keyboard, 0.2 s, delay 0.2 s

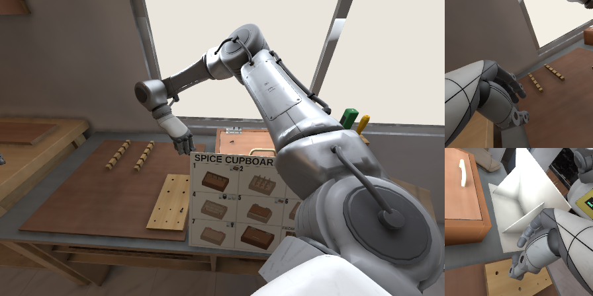R -133 420 488, 5 100 -2, 73 -5 -68, 7, tips 17 34 123, 18 68 124, 7 47 80, -11 43 71. L -609 329 320, 22 96 20, -11 22 -97, 24, tips 15 -30 134, 26 -70 135, 6 -70 136, -11 -44 71. Base. Head -41 39. Camera 591, 0 63 77, 100 0 0

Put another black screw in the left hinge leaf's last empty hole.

R> a15 f14 s40 q6 L> x1
